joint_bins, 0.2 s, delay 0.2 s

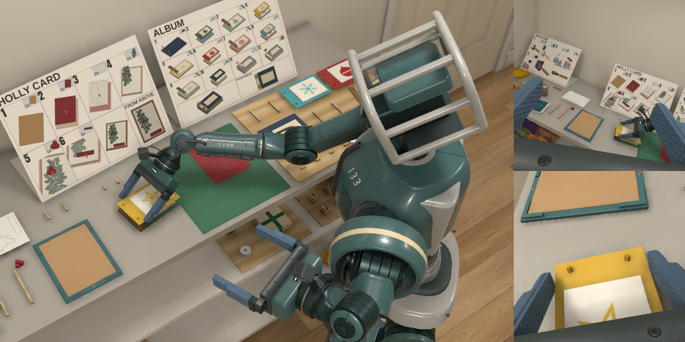R joints 44 3 -19 54 -125 59 -54, 660 -31 861, 43 67 -60, 85 -53 1, 94. L joints 8 60 78 138 -76 87 18, 272 359 1326, 93 -35 -7, -35 -94 1, 110. Torso joints 413. Base. Camera 100 991 2287, 15 -64 -75, -97 -24 1

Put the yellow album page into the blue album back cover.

128 127 128 123 130 125 123 195 128 128 128 128 128 128 128 255 128 128 128 128
